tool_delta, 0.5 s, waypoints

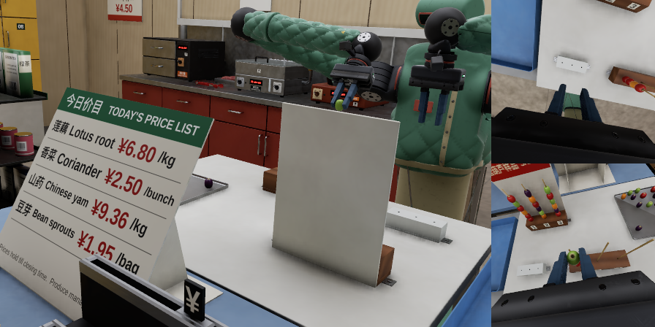R 268 187 1283, -41 71 -58, -82 0 57, 23. L 447 187 1100, 0 100 0, -78 0 63, 28. Base. Camera 476, 1 28 96, 100 -5 0

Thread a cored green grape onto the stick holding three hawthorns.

R493489498501500499498 L500501500 B500500500
